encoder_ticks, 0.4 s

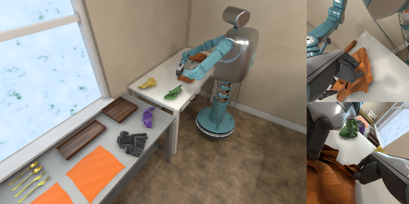R joints 66 -13 -85 51 72 -45 -20, 449 195 839, 0 0 -100, 19 98 0, 0, tips 17 44 122, 21 58 125, 4 50 122. L joints 36 72 -72 115 117 -26 -78, 317 194 840, 6 -29 -96, -20 93 -29, 0, tips 16 -43 122, 21 -57 125, 4 -54 124. Torso joints 338. Base. Camera -271 1543 1759, 48 -59 -65, -79 -61 -4
2798,1903,1078,2629,2867,1535,1820,0,17,44,122,21,58,125,4,50,122,2452,2863,1230,3360,3384,1753,1161,0,16,-43,122,21,-57,125,4,-54,124,338,0,0,2048

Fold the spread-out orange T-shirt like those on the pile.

2795,1897,1078,2617,2868,1539,1813,0,19,66,111,19,38,116,5,47,121,2448,2862,1232,3354,3389,1751,1153,0,19,-66,110,19,-38,116,5,-47,120,338,0,0,2048
